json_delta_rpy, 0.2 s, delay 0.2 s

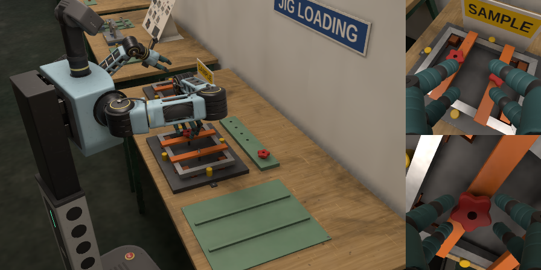R 413 -54 80, 0 1 -100, 31 -95 0, 43, tips 19 -28 131, 19 31 132, -19 31 131, -19 -33 132. L 554 329 207, 75 13 -64, 17 -99 0, 31, tips 19 24 131, 19 -24 131, -19 -24 131, -19 27 131. Base. Camera -355 -1257 966, 48 69 -54, 80 -59 -4

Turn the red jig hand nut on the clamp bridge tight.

{"right": {"grip": 0.25, "thumb": {"thumb_x": 0.0, "thumb_y": 8.8, "thumb_z": 0.5}, "index": {"index_x": 0.0, "index_y": -6.8, "index_z": -0.3}, "middle": {"middle_x": 0.0, "middle_y": -4.0, "middle_z": 1.2}, "ring": {"ring_x": 0.0, "ring_y": 7.7, "ring_z": -0.5}}}
